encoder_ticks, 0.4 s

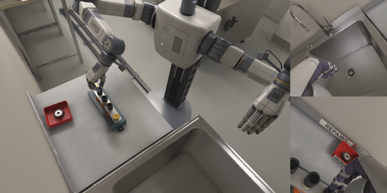R joints 108 32 -100 111 -114 85 -86, 552 -89 964, 2 1 -100, 98 -22 2, 0, tips 15 41 124, 23 49 124, 6 49 123, -10 40 62, -21 40 56. L joints -51 77 103 118 97 -103 16, 320 480 1111, 0 0 -100, -100 0 0, 96, tips 15 12 123, 21 -106 124, 4 -106 125, -13 -107 122, -28 -104 102. Torso joints 594. Base. Camera 833 412 1673, -46 -36 -81, -67 74 5
3277,2410,907,3310,752,3013,1067,0,15,41,124,23,49,124,6,49,123,-10,40,62,-21,40,56,1464,2921,3223,3393,3150,873,2226,96,15,12,123,21,-106,124,4,-106,125,-13,-107,122,-28,-104,102,594,0,0,2048

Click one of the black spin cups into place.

3260,2406,894,3308,743,3004,1071,0,17,55,119,22,45,123,6,43,122,-10,41,58,-21,42,53,1462,2926,3221,3388,3148,875,2226,96,15,12,123,21,-106,124,4,-106,125,-13,-107,122,-28,-104,102,593,0,0,2048
